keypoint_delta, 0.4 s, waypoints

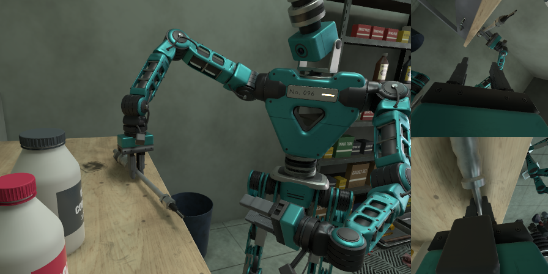R -191 355 781, 2 100 -3, 84 0 54, 15. L 122 333 569, -76 3 65, -35 -87 -36, 50. Camera 377, 2 28 96, 100 -6 0

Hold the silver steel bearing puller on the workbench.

R523492516516501509488501498 L501499501500500498501500499
